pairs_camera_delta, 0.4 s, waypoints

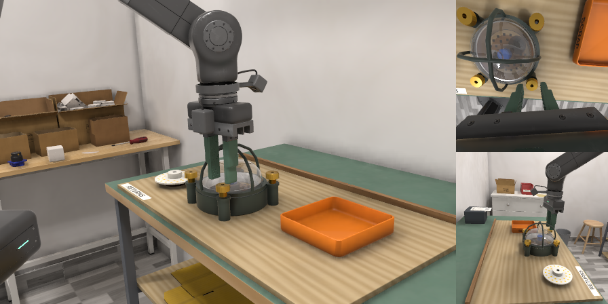R -10 37 708, 5 97 24, 69 14 -71, 31. Camera 298, -5 -97 -24

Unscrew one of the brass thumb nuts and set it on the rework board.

position x=-1 y=+0 z=+0 rotation rx=+2.5 ry=+52.8 rz=+13.3
